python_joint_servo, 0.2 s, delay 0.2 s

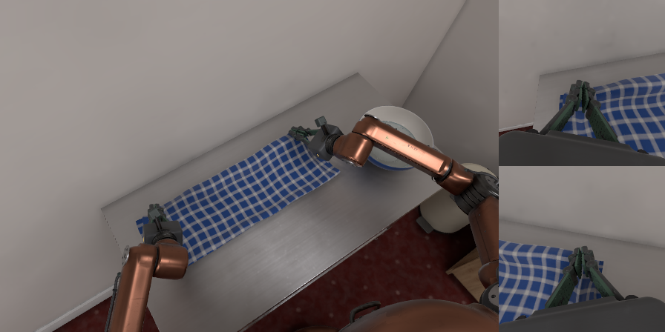R joints 37 55 -26 96 -143 53 11, 752 -295 91, 80 8 -59, 30 -91 29, 3. L joints 43 50 -33 97 -149 57 19, 754 223 90, 80 -9 -59, -32 -91 -28, 2. Torso joints 367. Camera 269 210 1088, 40 -27 -88, -54 -84 1
right.servo_j([0.647, 0.953, -0.454, 1.673, -2.489, 0.920, 0.191])
right.gripper.move(0.003)
left.servo_j([0.754, 0.876, -0.575, 1.701, -2.593, 1.001, 0.331])
left.gripper.move(0.002)
torso.move(0.367)

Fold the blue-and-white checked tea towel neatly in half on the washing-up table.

right.servo_j([0.644, 0.912, -0.492, 1.592, -2.541, 0.831, 0.142])
right.gripper.move(0.005)
left.servo_j([0.747, 0.839, -0.613, 1.614, -2.641, 0.902, 0.281])
left.gripper.move(0.005)
